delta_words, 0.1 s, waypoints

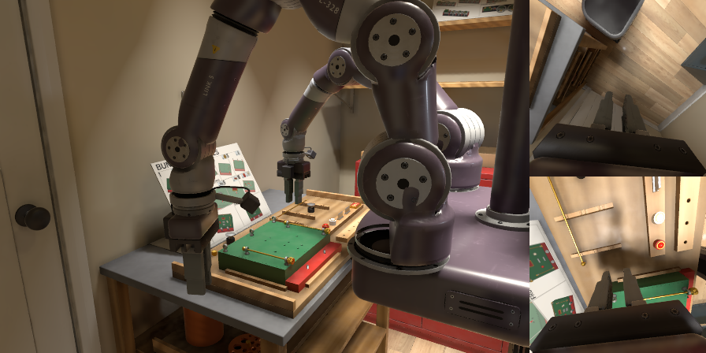R 83 369 1174, 0 100 0, 82 0 -57, 23. L -114 314 565, 0 100 -1, -16 -1 -99, 20. Base. Camera 494, -1 24 97, 100 3 0

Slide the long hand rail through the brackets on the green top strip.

R right 2 up 1 away 4 tipaway 0 L left 1 near 1 tipaway 0 B501501500
